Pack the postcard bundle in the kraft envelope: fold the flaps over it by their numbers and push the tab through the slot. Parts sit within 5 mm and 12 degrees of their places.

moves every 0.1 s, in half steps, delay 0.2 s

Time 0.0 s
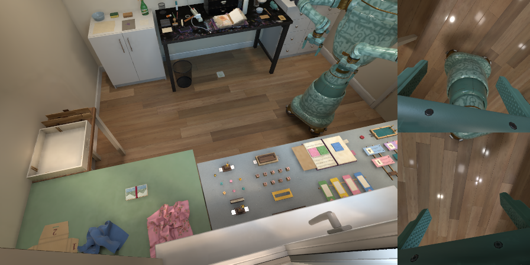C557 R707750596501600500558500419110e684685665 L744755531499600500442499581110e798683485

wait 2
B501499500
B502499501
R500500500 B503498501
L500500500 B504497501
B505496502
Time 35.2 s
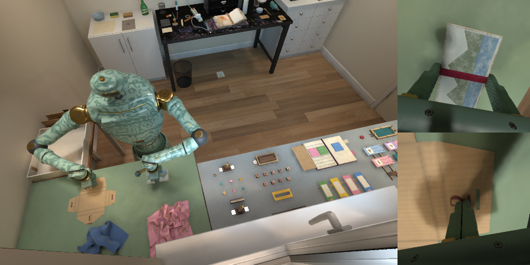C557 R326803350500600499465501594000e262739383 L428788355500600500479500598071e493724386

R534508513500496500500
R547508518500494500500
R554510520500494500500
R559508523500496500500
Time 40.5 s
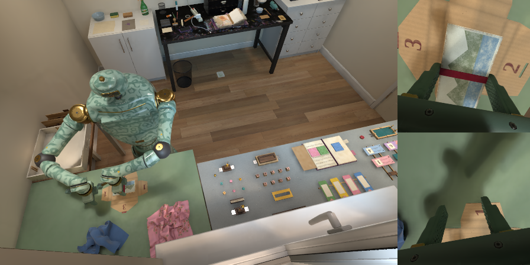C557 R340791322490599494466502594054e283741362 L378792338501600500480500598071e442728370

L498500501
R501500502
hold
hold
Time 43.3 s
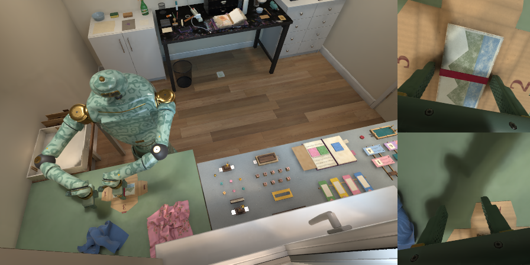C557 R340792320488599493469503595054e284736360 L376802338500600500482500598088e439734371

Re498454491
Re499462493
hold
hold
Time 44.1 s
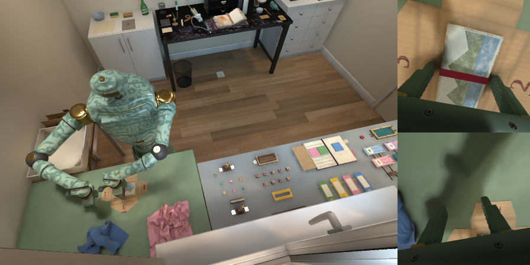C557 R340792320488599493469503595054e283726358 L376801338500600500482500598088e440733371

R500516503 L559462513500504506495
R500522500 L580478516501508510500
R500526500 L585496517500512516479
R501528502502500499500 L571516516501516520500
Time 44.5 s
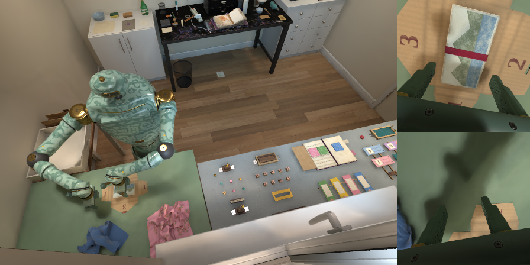C557 R340795320488599493468503595054e284728358 L387793341496600500485500599083e454730371

R500526500 L552528511501516520491
R498524501 L526534506501516520500
R498520501 L507534505501514517500
R498514501 L498528501500510513500
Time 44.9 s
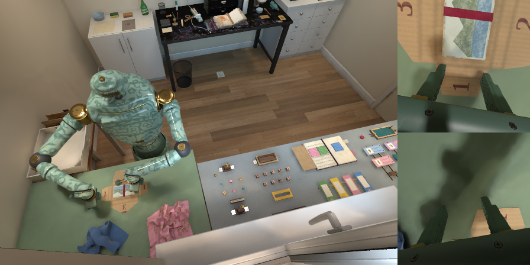C557 R340801320488599494468502595054e284731358 L398798343481598502497498600056e472738377

R500508500 L496518501501508510500
R500504500 L498510501
hold
R500504500499500498503
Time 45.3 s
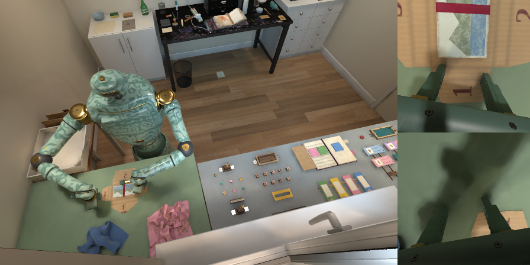C557 R340803320488599494468502595054e285732358 L398802343474597503503498600056e473742379

R500504500499502498503
hold
hold
R511504504 L497510503
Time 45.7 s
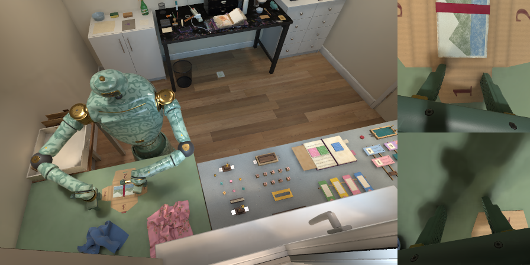C557 R340803320489599494469502595057e284732358 L398802343474597503503498600056e474742379

R521504506 L495510504
R521496506
R511488504 L495510504
R503488500
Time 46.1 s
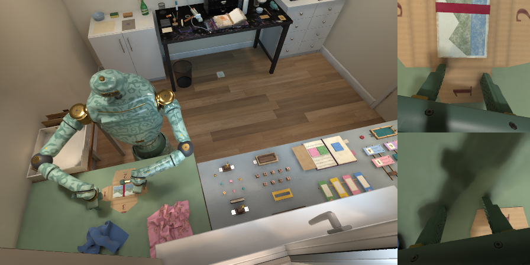C557 R341803321488599494469502595057e286732357 L398802343475597502503498600056e473742379

R494496500
R494508500
R499514498
R508510501
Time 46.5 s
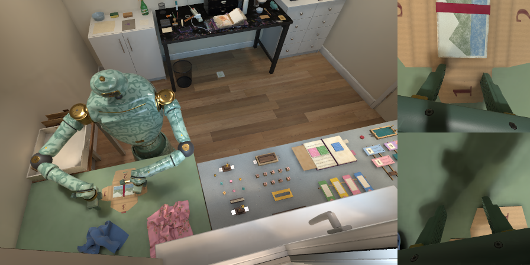C557 R341802321489599494469503595057e285732358 L398802343475597502503499600056e473742379

R514504501
R515496503
R515486503499500498500
R518474503500496497500
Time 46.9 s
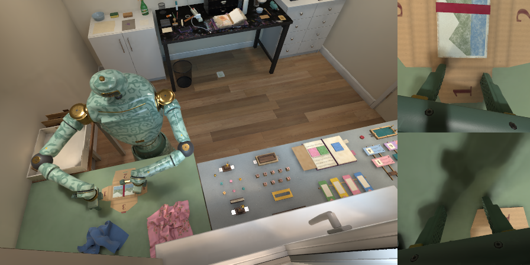C557 R341803321487599494469502595058e286732357 L398802343475597502503499600056e473742379

R524472503500490494500
R528472505499484493500
R534474506501480492500
R538480507502480490500
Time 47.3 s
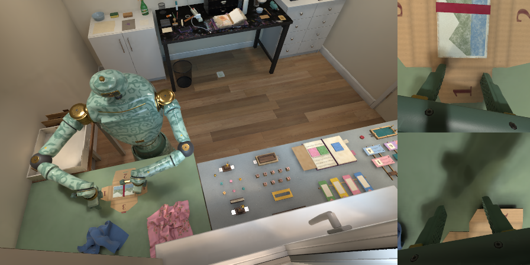C557 R344797321489599492461503592058e286730357 L398802343475597502503499600056e473742379

R538488507501478489500
R528504505501476489500
R521524503502476493500
R514536501500478497500
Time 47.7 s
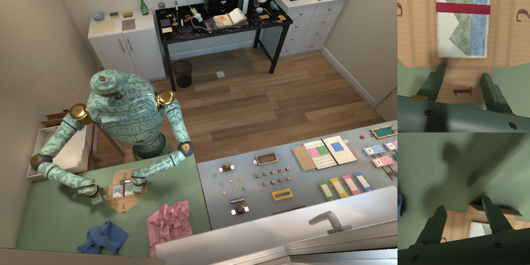C557 R352795322497600493446505584057e287731356 L398802343474597502503499600056e473742379

R513538502499478498500
R510528502499478498500
R508518503500478500500
R511508504500474500500
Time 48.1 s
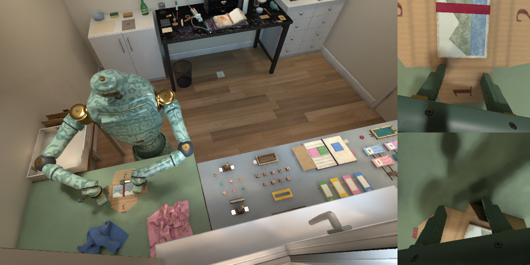C557 R354802323500600492433505574058e289735356 L398802343475597502503499600056e473742379

R514500504502472499500
R516492507502470496500
R519486507502470496497
R523484509505470496500
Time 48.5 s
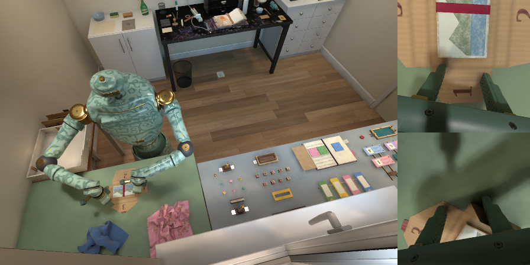C557 R356802324501600493419505558058e289736356 L398802343475597502503499600056e473742379

R526484509506468495500
R529490509503468495500
R528496511502470496500
R523500509503470497500
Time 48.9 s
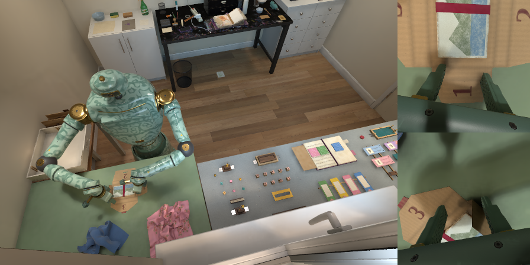C557 R360799325503600497407504537055e291736355 L398802343475597502503499600056e473742379

R516498510503468497500
R512492508502468499500
R511484509501468502500
R513482510500468506500
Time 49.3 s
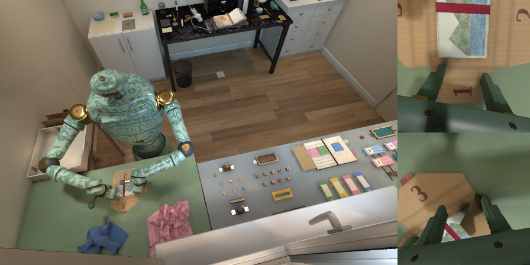C557 R364798327505600500401505514055e294737354 L398802343475597502503499600056e474742379

R516486510499468508500
R522494510498470513500
R523502509496474514500 L497508505504500499500
R515514505495484515500 L506492513505492490500
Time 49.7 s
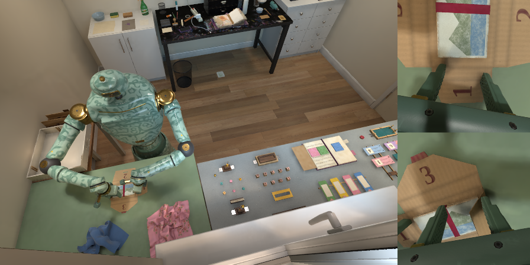C557 R367795330499600499401499490055e299735351 L398802343475597502503499600056e473742379

R507520502493496514500 L519478526506484479500
R501522502495500510500 L542476546505478475500
R500518503 L560486567506478474500
R500512503 L556504563506478474500
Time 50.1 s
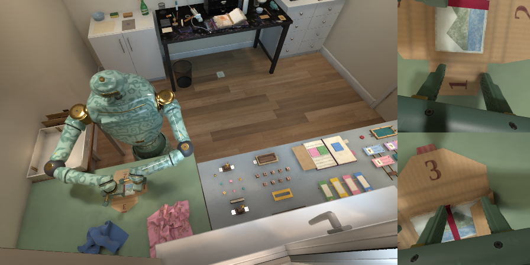C557 R369799330490599495402489483055e305736349 L402798348486599502492497600056e475736378

L543520545505478472500
R498510501500500500500 L525526523505478472500
L512522508505478475500
L504512502504486483500
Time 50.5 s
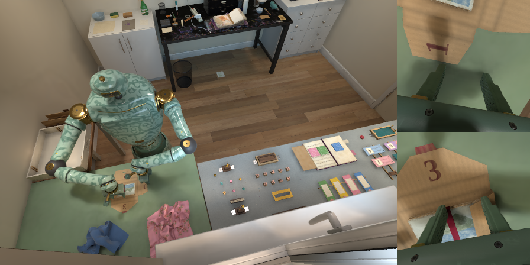C557 R369799330490599495402489483054e305736350 L412801358505600504475497597056e476731377

L506508500
L506508500
hold
hold
